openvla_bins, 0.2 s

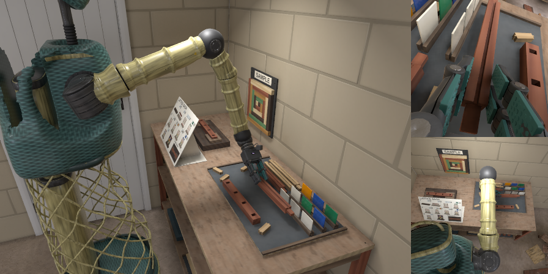R 255 191 1347, 31 87 -39, -92 18 -34, 27. Base. Camera 1670, -2 -90 -44

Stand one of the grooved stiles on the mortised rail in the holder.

116 97 119 135 107 125 0 128 128 128
